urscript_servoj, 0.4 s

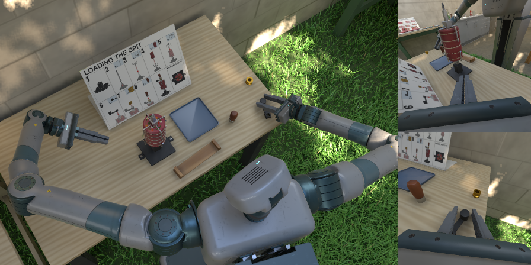R joints 22 69 -54 115 -148 20 31, 587 -322 746, 69 44 -57, 54 -84 0, 43. L joints 80 62 -106 71 -25 88 -117, 524 373 859, -30 -84 -46, -94 34 0, 4. Torso joints 653. Base. Camera -117 276 2338, 36 -16 -92, -27 -96 6
servoj([0.3875, 1.2068, -0.9406, 2.0001, -2.5768, 0.3488, 0.5372]) # right
rq_move(168) # right
servoj([1.3962, 1.0866, -1.8519, 1.2463, -0.4432, 1.5286, -2.0487]) # left
rq_move(247) # left
set_torso([0.653])
set_base([0.000, 0.000, 0.0000])

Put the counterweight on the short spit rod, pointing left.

servoj([0.4113, 1.2198, -0.9561, 2.0107, -2.5484, 0.3503, 0.5213]) # right
rq_move(254) # right
rq_move(241) # left
set_base([0.000, 0.000, 0.0002])
